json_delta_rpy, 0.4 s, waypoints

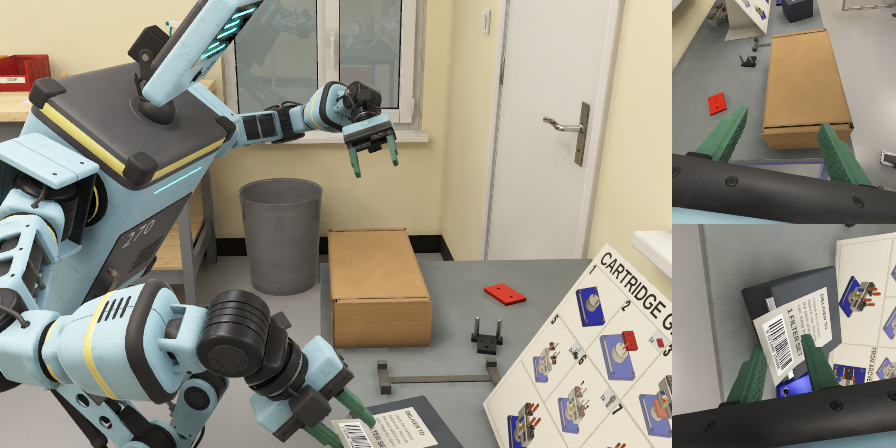R 662 -429 94, 51 38 -77, 62 45 64, 37. L 503 279 216, 37 -76 -53, -92 -22 -33, 74. Base. Camera 848 -1050 616, -29 88 -36, 95 31 0

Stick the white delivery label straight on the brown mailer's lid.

{"right": {"position": {"x": 2.0, "y": 1.9, "z": 8.9}, "rotation": {"roll": 0.1, "pitch": -0.1, "yaw": 0.0}}, "left": {"position": {"x": 0.1, "y": 0.0, "z": 0.0}}}
